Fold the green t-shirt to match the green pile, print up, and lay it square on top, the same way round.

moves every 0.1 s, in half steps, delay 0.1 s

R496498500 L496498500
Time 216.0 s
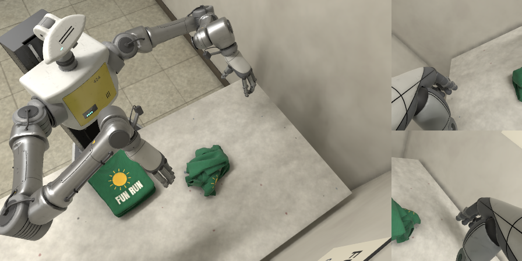C562 R470719327500600500581500441104t509490633i525612635m507613635r489613631e390694284 L542729418500600500419500559104t509510633i525388635m507387635r489387631e512726509

R500502502500498500500t500501500i500499500m500499500r500499500
R504510504500494500500t500501500i500499500r500499500
R511520507500486500500t500502500r500498500
R515530510500482500500t500502500i500498500r500499500 L498498500
R521538512500476498500t501504500i500496500m500496500r500497500
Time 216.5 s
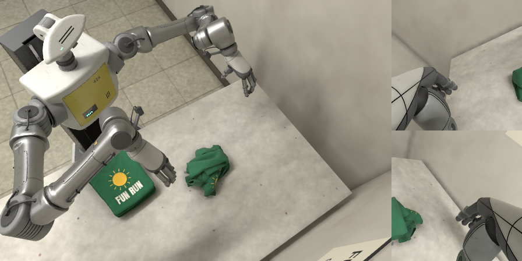C562 R471721328499600500584501445104t509491633i525611635m507612635r489612631e391695283 L542729418500600500419500559104t509510633i525388635m507387635r489387631e512726508

R525544515500472498500t500505501i500497501m500499500r500494500
R526548517500470500500t500516502i500491502m500495500
R526550517500470500500t500503500i500496500m500498500r500499500
R526548517500470498500t500501499m500495500r500498500
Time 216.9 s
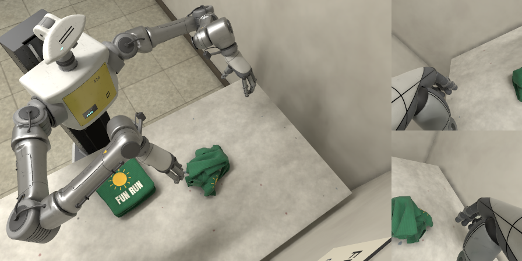C562 R477730331499600500592501462093t510499634i525606636m507609635r489606631e393702282 L542729418500600500419500559104t509510633i525388635m507387635r489387631e512726508

R526548517502470498500t500497499i500500499m500495500r500496500
R526550517502470498500t500502500i500497500m500495500r500495500
R528550517500470498500i500496500m500495500r500495500
R528548517500472498500t501505500i500496500m500495500r500495500
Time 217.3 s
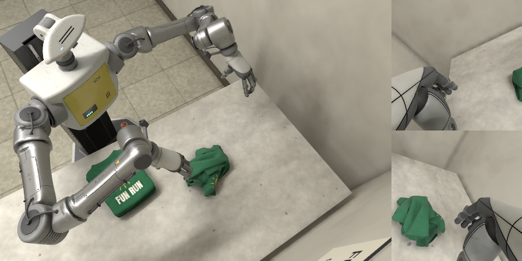C562 R483741335500600500599500483086t510501634i525602636m506603635r489603631e396711282 L542729418500600500419500559104t509510633i525388635m507387635r489387631e512726509

R526548517500472500500i500496500m500495500r500496500
R525544515500472500500t501504500i500496500m500495500r500496500
R523540515502474498500t500506500i500496500m500498500r500496500
R517532510502480498500t501517500i500491500m500495500
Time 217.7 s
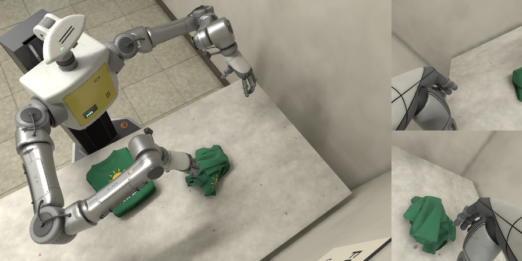C562 R489751338499600499600501504075t511506634i525596636m506597635r489597631e400719282 L542729418500600500419500559104t509510633i525388635m507387635r489387631e512726509

R511522507500486498500t500501500i500499500m500498500
R506512505500492498500t500507500i500495500m500495500
Rt499492500i500503500m500501500
Rm500501500
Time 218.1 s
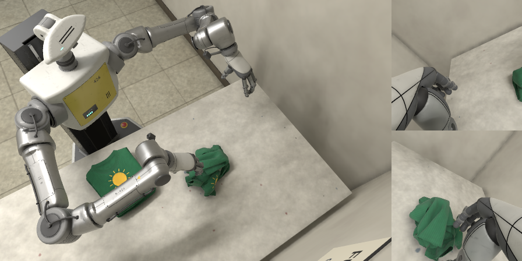C562 R493756340500600500599500515063t512513634i525592636m506593635r489594631e401724283 L542729418500600500419500559104t509510633i525388635m507387635r489387631e512726509

R496498500500500500500
Rm500499500
R498502500500500498500m500499500
R500506502501500494500t500499500
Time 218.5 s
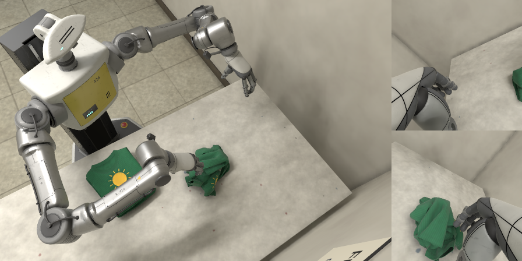C562 R493756340500600500599500516069t512508634i525593636m506594635r489594631e401724283 L542729418500600500419500559104t509510633i525388635m507387635r489387631e512726509

R502514504501500488500r500498500
R504520504504500482500t500506500i500497500m500498500r500497500
R504528504505500476500t500500499i500499500r500499500
R506534505505500472500t500503500i500497500m500498500r500498500
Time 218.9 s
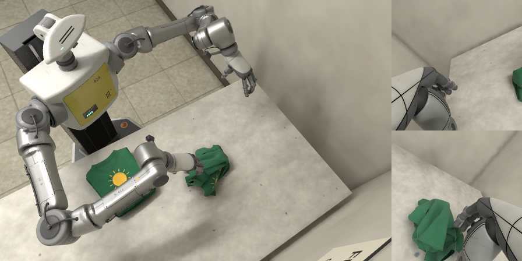C562 R494760341510600502598490516065t512510634i525592636m506592635r489592631e398730282 L542729418500600500419500559104t509510633i525388635m507387635r489387631e512726509

R507538507503500470500t500503500i500498500m500498500r500498500
R507538507505500470500t501514499i500492499m500495499r500497500
R507536507505500474500t500502500i500498500m500497500
R510536505504500478500t500504500i500497500m500497500r500498500
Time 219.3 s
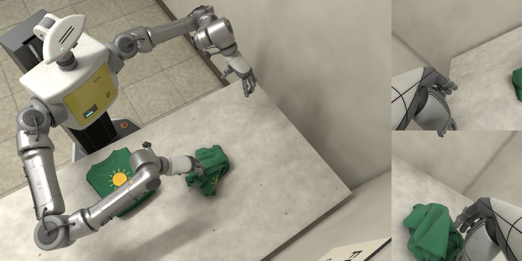C562 R497767342527596504595472515058t513515634i525589635m506589635r489590631e393738280 L542729418500600500419500559104t509510633i525388635m507387635r489387631e512726509

R512536505502500484500t499495500i500502500m500500501
R512538505501500488500t500498500i500501500
R512534503501500492500i500501500r500499500
R510532501501500494500t500499500
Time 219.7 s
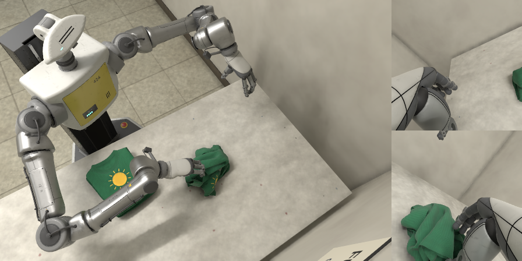C562 R500775344539592506591461515056t513515634i525588635m506588636r489589631e391747281 L542729418500600500419500559104t509510633i525388635m507387635r489387631e512726509

R508524501
R504518500500500498500
R502508500500500498500
hold
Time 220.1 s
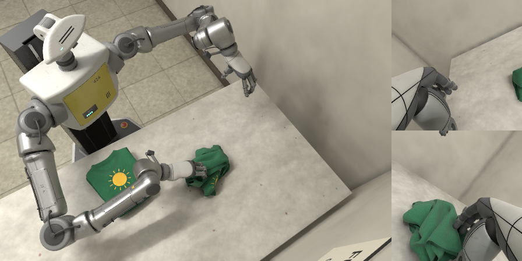C562 R502780344541591506590458514057t513514634i525588635m506588636r489588631e391752282 L542729418500600500419500559104t509510633i525388635m507387635r489387631e512726509

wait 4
R496498500
hold
hold
Rm500499499
R496498502t500501500r500497500
R496498504t500508500i500496500m500497500r500494500
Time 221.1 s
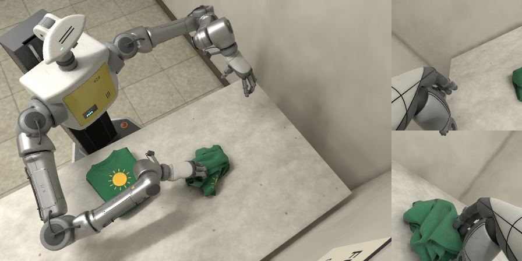C562 R502781344542591507589458514057t513514634i525588635m506587635r489588631e391752283 L542729418500600500419500559104t509510633i525388635m507387635r489387631e512726509

R498498504t500501500i500499500m500499500r500499500
R498498504t501503500i500496500m500496500r500498500
R498498504t501503500i500495500m500495500r500496500
R495498506
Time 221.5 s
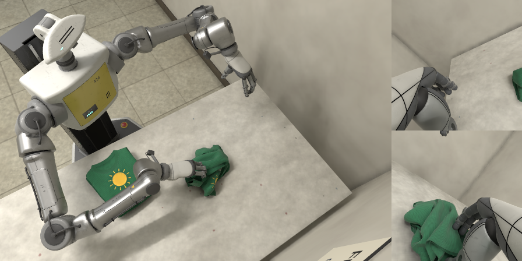C562 R502781345542591507589458514050t513518634i525585635m506584635r489584631e391753283 L542729418500600500419500559104t509510633i525388635m507387635r489387631e512726509

Rt501504500i500495500m500495500r500495500
Rt501504500i500495500m500496500r500496500
R498498502t501510498i500494499m500497499r500495500
Rt502526493i499485497m500493498r500495500
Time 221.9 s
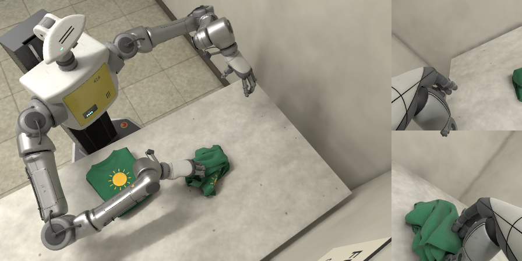C562 R502781345542591507589458514038t514523634i525578635m506578635r489578631e391753283 L542729418500600500419500559104t509510633i525388635m507387635r489387631e512726509

Rt504538485i498478493m500488496r500495500
Rt503533487i498480494m500488497r500496500
Rt501518492i499487496m500490498r500495500
Rt500514494r500495500
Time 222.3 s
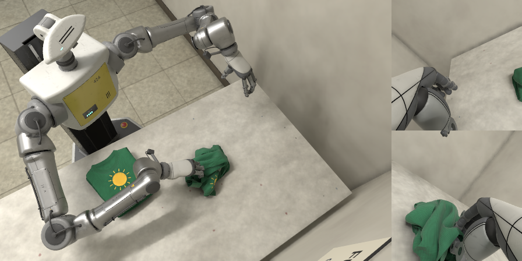C562 R502781345542591507589458514000t519550627i524565632m506567632r489572631e391753283 L542729418500600500419500559104t509510633i525388635m507387635r489387631e512726509

Rt500513495i499486496m500494499r500494500
Rt500512495i499487496m500494499r500495500
Rt500512496m500493499r500495500
Rt500515493i498484494m500492498r500496500
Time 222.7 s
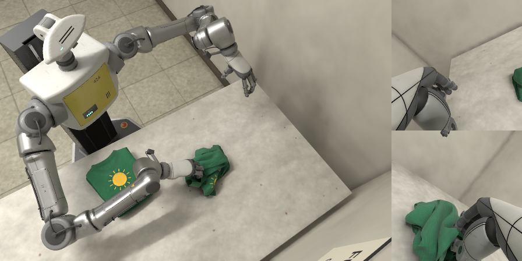C562 R502781345542591507589458514000t519550628i524564634m506565634r489565631e391753283 L542729418500600500419500559104t509510633i525388635m507387635r489387631e512726509

Rt501517492i498483494m500491497
Rt501520490i498481493m499490496r500498500
Rt502522489i497479492m499489496r500498500
Rt502524487m499488495
Rt502524487i496478491r500498500
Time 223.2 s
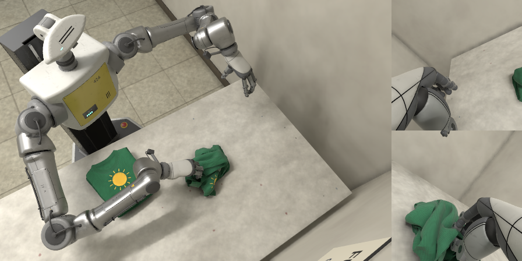C562 R502781345542591507589458514000t519550629i525564635m506564634r489561631e391753283 L542729418500600500419500559104t509510633i525388635m507387635r489387631e512726509

Rt502525487i498477490m500490496r500498500
Rt502525486
Rt502525486i500475489r500498500
Rt502524486i497475489m501490495
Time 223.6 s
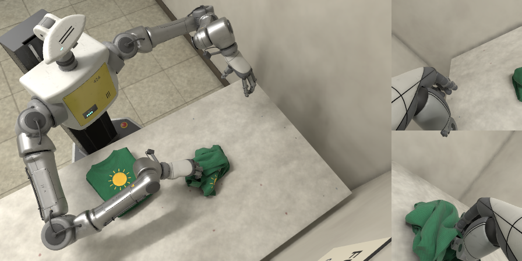C562 R502781345542591507589458514000t519552629i526565635m505561634r489559631e391753283 L542729418500600500419500559104t509510633i525388635m507387635r489387631e512726509

Rt502524487m500490496r500498500
Rt502523487i490479491m500490496
Rt502523487i494475489
Rt502524486i495473488r500499500
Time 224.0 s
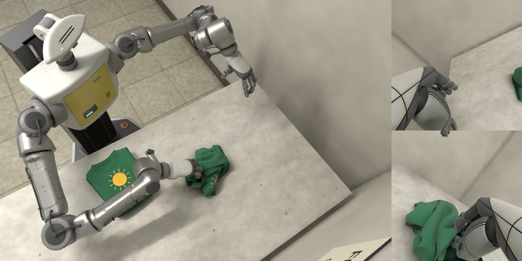C562 R502781345542591507589458514000t520554629i526565636m506559634r489557632e391753283 L542729418500600500419500559104t509510633i525388635m507387635r489387631e512726509

Rt502524486m500490495
Rt502524486r500499500
Rt502524486
Rt502524486
Rt502524486
Rt502524486
Rt502524486
R498494502t502524486
R498488502t502524486
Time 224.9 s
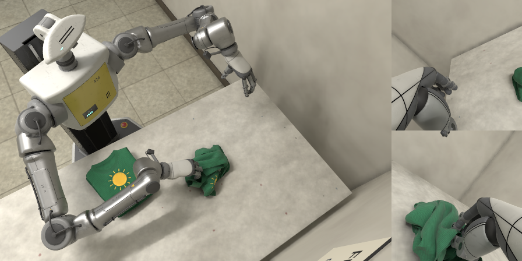C562 R502781345542591507589458514000t520554629i527564636m506559634r489556632e391753283 L542729418500600500419500559104t509510633i525388635m507387635r489387631e512726509

R500480504t502524486
R502470504t502524486e510492501
R503460506t502524486
R503454506t502524486
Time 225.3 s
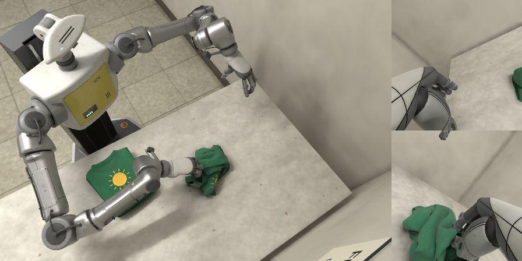C562 R503776346542591506589458514000t520554629i527564636m506559634r489556632e392751283 L542729418500600500419500559104t509510633i525388635m507387635r489387631e512726509

R503452506500502498500t502524486
R502450504500504496500t502524486
R499450506501508492500t502524486
R500448504501510490500t502524486
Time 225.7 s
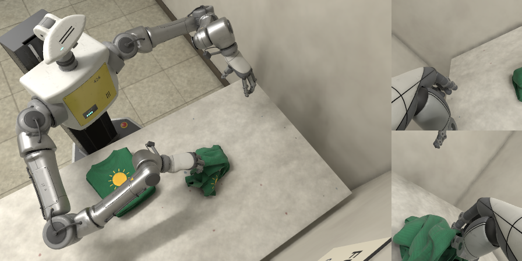C562 R504765348544589505589455512000t520554629i527565636m506559634r489556632e396746283 L542729418500600500419500559104t509510633i525388635m507387635r489387631e512726508

R502450504501510490500t502524486
R502450504501510490500t502524486
R502450504501510490500t502524486
R500450502501510490500t502524486
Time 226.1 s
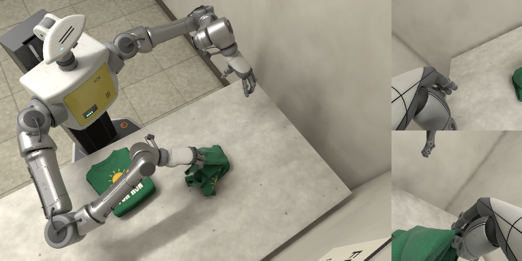C562 R505756348550587503586450506000t520554629i527565636m506559634r489556632e398744283 L542729418500600500419500559104t509510633i525388635m507387635r489387631e512726508

R500452502499510490500t502524486
R500456502499508490500t502524486
R500464502501506492500t502524486e512496505
R498474500501506494500t502524486e508504505
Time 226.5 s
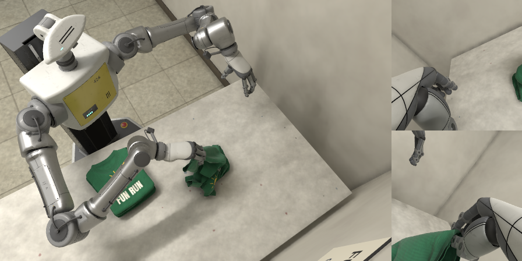C562 R506747349556583500583444500000t520554629i527565636m506559634r489556632e400741284 L542729418500600500419500559104t509510633i525388635m507387635r489387631e512726508

R498482500t502524486
Rt502524486
Rt502524486
Rt502524486
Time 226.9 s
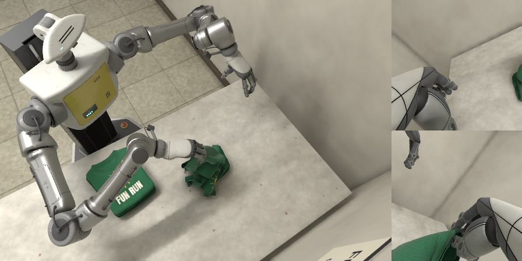C562 R506744349557582499582443499000t520554629i527565636m506559634r489556632e402741285 L542729418500600500419500559104t509510633i525388635m507387635r489387631e512725509

Rt502524486
Rt502524486r500499500
Rt502524486
Rt502524486
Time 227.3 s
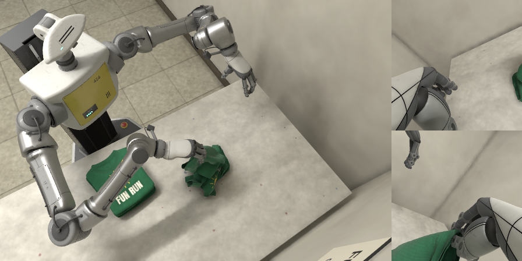C562 R506744349557582499582443499000t520554629i527565636m506559634r489555632e402741285 L542729418500600500419500559104t509510633i525388635m507387635r489387631e512725509

Rt502524486
Rt502524486
Rt502524486
Rt502524486
R496492500t502524486 L496492500
R496482500t502524486e500486500 L496482500e503488494
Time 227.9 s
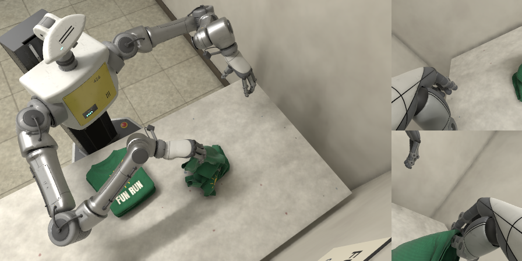C562 R506744349557582499582443499000t520554629i527565636m506559634r489555631e402741285 L542729418500600500419500559104t509510633i525388635m507387635r489387631e512725509

R496472500t502524486e500474500 L498470500e502476496
R496460500t502524486e500464500 L498460500e502466496
R496452500t502524486e502458500 L496454500e503460494
R498448500t502524486e502456500 L496448500e503458492
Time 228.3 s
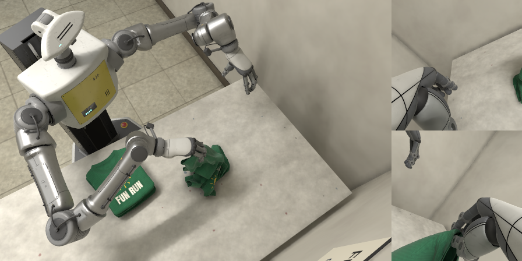C562 R506739349557582499582443499000t520554629i527565636m506559634r489555631e402736285 L542724418500600500419500559104t509510633i525388635m507387635r489387631e512721508

R498452500t502524486e502456500 L496450500e503458494
R498458500t502524486e500462500 L496456500e502464496
R496458500t502524486e500462500 L498460502e502464496
R496458500t502524486e500464500 L498460500e502464496
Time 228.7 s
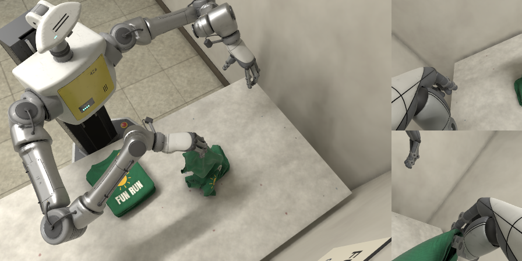C562 R506729349557582499582443499000t520554629i527565636m506559634r489555631e402727285 L542714418500600500419500559104t509510633i525388635m507387635r489387631e512712508

R496462500t502524486e500466500 L496462500e502466496
R498464500t502524486e500468500 L496464500e502468496
R498462500t502524486e500466500 L496462500e502466496
R496460500t502524486e500464500 L496460500e502464496
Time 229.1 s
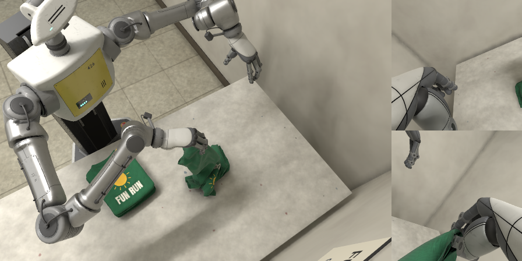C562 R506721349557582499582443499000t520554629i527565636m506559634r489555631e402719285 L542706418500600500419500559104t509510633i525388635m507387635r489387631e512704508

R496464500t502524486e500468500 L496464500e502468496
R496466500t502524486e500470500 L496466500e502472496
R498464500t502524486e500468500 L498464500e503470494
R496462500t502524486e500466500 L498462500e502466496
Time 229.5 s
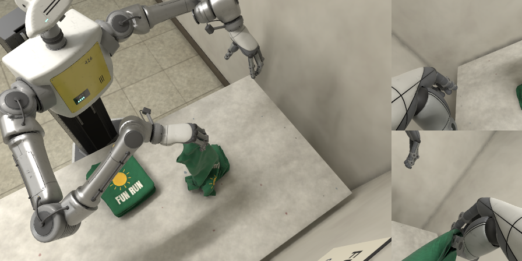C562 R506713349557582499582443499000t520554629i527565636m506559634r489555631e402710285 L542698418500600500419500559104t509510633i525388635m507387635r489387631e512695508

R496466500t502524486e498470500 L496466500e502468498
R496462500t502524486e498466500 L494460499e502466496
R496452502t502524486e500458500 L496452500e503460494
R496452502t502524486e500456500 L496452500e502458496
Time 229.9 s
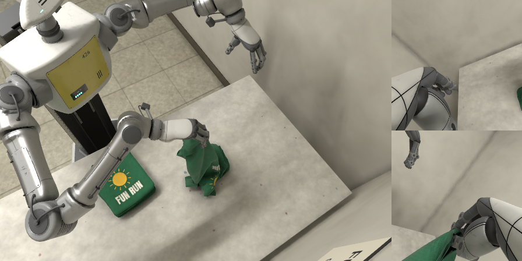C562 R506705348557582499582443499000t520554629i527565636m506559634r489555631e402702285 L542690418500600500419500559104t509510633i525388635m507387635r489387631e512687508

R496454500t502524486m500489495e500456500 L496454502e502458496
R498456500t502524486e500458500 L496454500e502460496
R496462500t502524486e498464500 L496462500e502462498
R496472500t502524486e498474502 L496472500e500472500
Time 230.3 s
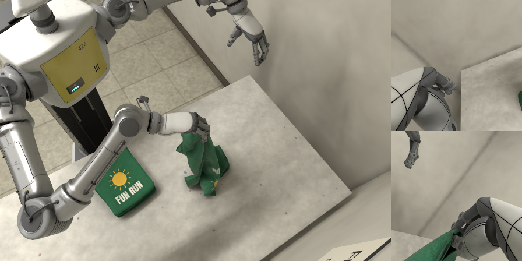C562 R506697349557582499582443499000t520554629i527565636m506559635r489555631e402695285 L542682419500600500419500559104t509510633i525388635m507387635r489387631e512680508

R496484500t502524486e498486500 Le500486498
Rt502524486 L496494500
Rt502525486
Rt502525486
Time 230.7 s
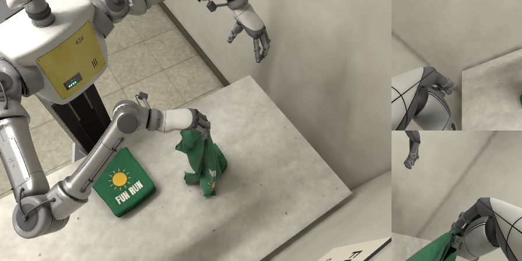C562 R506694349557582499582443499000t520554629i527565636m506559635r489555631e401691285 L542679419500600500419500559104t509510633i525388635m507387635r489387631e511676509

Rt502525486
Rt502525485i494472488 L496496500
Rt502525485
R496498500t502525485
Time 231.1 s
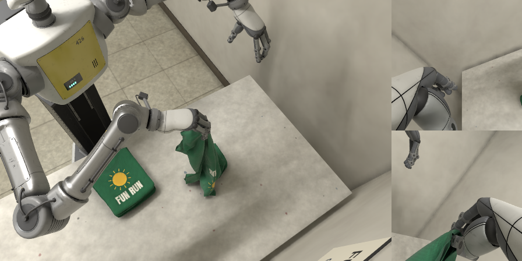C562 R506694349557582499582443499000t520554629i527565637m506559635r489555631e401691285 L542679418500600500419500559104t509510633i525388635m507387635r489387631e512676509

Rt503525485i495471487m499488494r499499500
Rt503525485
R498492500500500498500t503525485i495471487r500499500 L496498502498502498500
R498484502500500496500t503526485 L492502503496504498500
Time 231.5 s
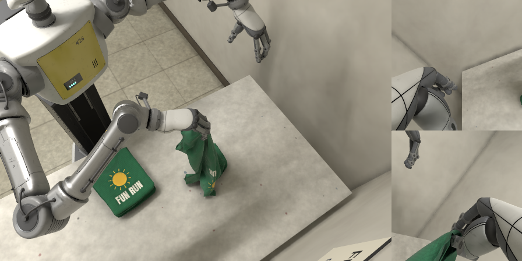C562 R506694349557582499582443499000t520554630i525565637m505558635r488554632e401691285 L542679418500600500419500559104t509510633i525388635m507387635r489387631e512676509

R497472506501502494500t503526485 L489510505494508495500
R497460508499502492500t503526485 L487518509491512493500
R501448508499502488500t503526485 L487524511487514491500
R501440508500502486500t503526484 L485528512485518488500
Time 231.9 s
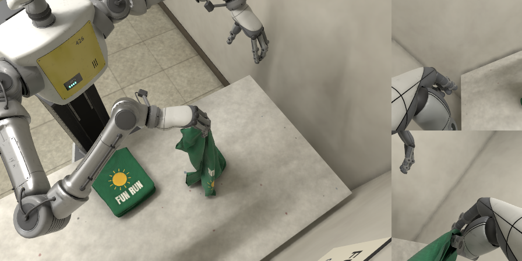C562 R506689349560580498580440498000t520554630i526565637m505557635r489554632e403689285 L541681419503600496423505563104t509510633i525388635m507387635r489387631e509678513

R501436510500504486500t503526484 L483530510483520488500
R501434510500504484500t503526484 L483530510483520488500
R501436510500502484500t503526484 L485530512483520488500
R501436508498502484500t503526484e517486510 L483532512483520488500
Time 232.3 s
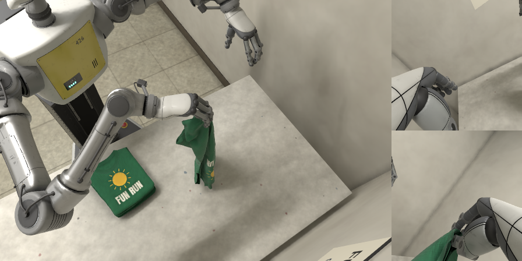C562 R508676351568573497573432497000t520555630i526566637m505557635r489554632e406685286 L539688421510598483433519572104t509510633i525388635m507387635r489387631e501687524

R501436508498504484500t503526484e521486512 L483532512483520488500
R501436510500504484500t503526484e521482512 L483532512483520488500
R501436510500502486500t503526484e517480508 L485532512483520488500
R501434508500502486500t503526484e519482512 L485532510483518488500
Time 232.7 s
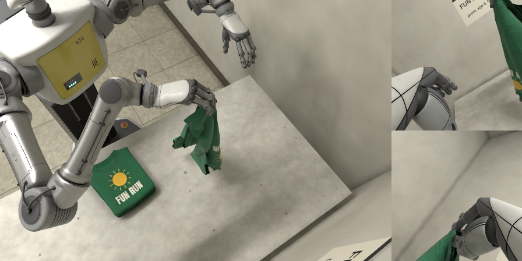C562 R509663353575565495565424496000t520555630i526566637m505557635r489554632e409681288 L536694423515594469446534577104t509510633i525388635m507387635r489387631e493702530

R501434508500504484500t503526484e521482514 L485532510483518488500
R501436510500504484500t503526484 L483532510483520486500
R501440510500502484500t503526484 L485530512485520488500
R501444508500502486500t503526484 L487526511487516491500
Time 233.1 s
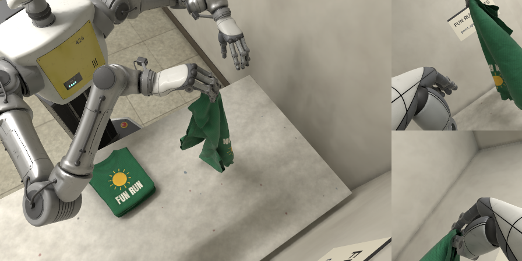C562 R510650355582557493557418495000t520555630i526566637m505557635r489554632e413676290 L534701425519588456461548579104t509510633i525388635m507387635r489387631e482718533

R499456506499502488500t503526484 L489520507489514491500
R500466504499502492500t503526484 L491516505491510493500
R498480502t503526484 L494508503494506497500
R496490500t503526484 L494504501498502500500
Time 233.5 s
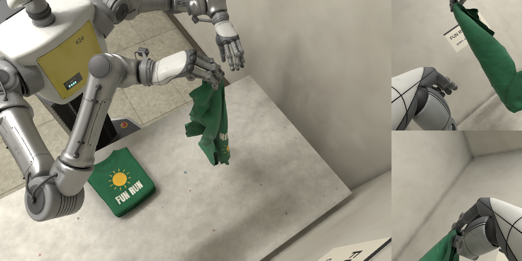C562 R511640357586551491550414495000t520555630i526566637m505557635r489554632e415672292 L532706426520582446472557577104t509510633i525388635m507387635r489387631e474725534

R496496500500500498500t503526484 L496498500
Rt503526484
Rt503526484
Rt503526484
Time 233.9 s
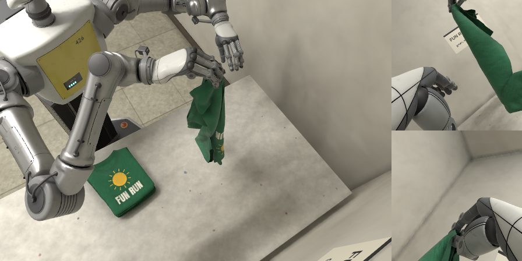C562 R512639357586550491550413495000t520555630i526566637m505557635r489554632e416672292 L532706426519582446473558577104t509510633i525388635m507387635r489387631e473726534

Rt503526484
Rt503526484 L494496499
Rt503526484 L492496499
Rt503526484
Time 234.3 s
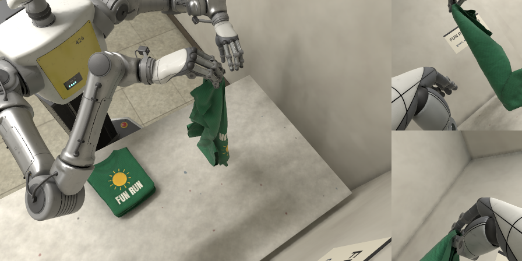C562 R512639357586550491550413495000t520555630i526566637m505557635r489554632e416672292 L532706427519582446473558577104t509510633i525388635m507387635r489387631e474726534

Rt503526484
Rt503526484
Rt503526484
Rt503526484
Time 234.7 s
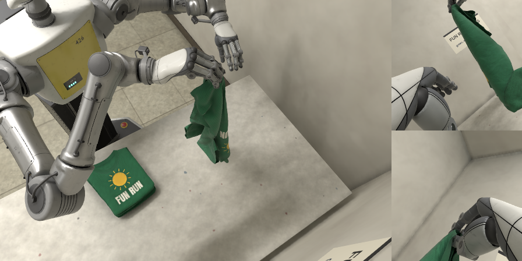C562 R512639357586550491550413495000t520555630i526566637m505557635r489554632e416672292 L531706426519582446473558577104t509510633i525388635m507387635r489387631e473726535

Rt503526484
Rt503526484
Rt503526484
Rt503526484
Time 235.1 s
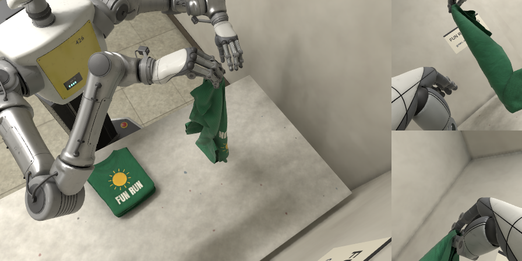C562 R512639357586550491550413495000t520555630i526566637m505557635r489554632e416672292 L531706426519582446473558577104t509510633i525388635m507387635r489387631e473726535

Rt503526484
Rt503526484
Rt503526484
Rt503526484
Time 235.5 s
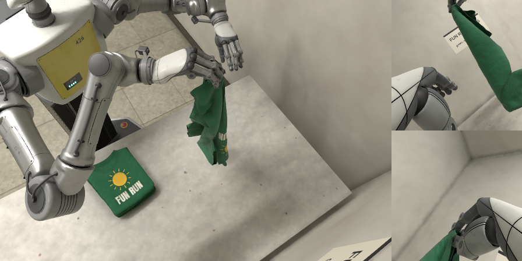C562 R512639357586550491550413495000t520555630i526566637m505557635r489554632e416672292 L531706426519582446473558577104t509510633i525388635m507387635r489387631e473726535

Rt503526484
Rt503526484
Rt503526484
Rt503526484
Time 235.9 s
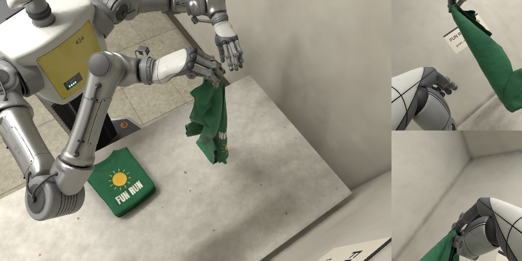C562 R512639357586550491550413495000t520555630i526566637m505557635r489554632e416672292 L531706426519582446473558577104t509510633i525388635m507387635r489387631e473726535

Rt503526484
Rt503526484
Rt503526484
Rt503526484
